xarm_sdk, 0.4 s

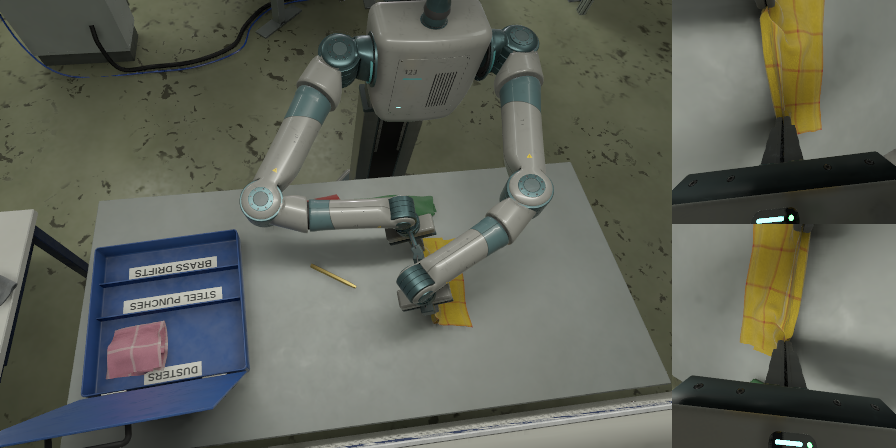R 477 -28 918, 0 39 -92, 0 -92 -39, 2. L 664 -28 919, 0 39 -92, -1 92 39, 2. Base. Camera 939 -376 2045, -45 8 -89, 12 99 4
right.set_servo_cartesian([477.3, -27.5, 918.3, -157.0, 0.3, -0.1])
right.set_gripper_position(11)
left.set_servo_cartesian([664.3, -27.7, 918.7, 157.1, 0.4, -179.7])
left.set_gripper_position(13)
base.move(0.0, 0.0, 0.0)

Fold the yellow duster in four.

right.set_servo_cartesian([476.5, 0.2, 959.3, -162.5, 0.4, 0.2])
right.set_gripper_position(0)
left.set_servo_cartesian([663.7, 0.2, 960.0, 162.5, 0.3, -179.7])
left.set_gripper_position(0)
base.move(0.0, 0.1, 0.0)
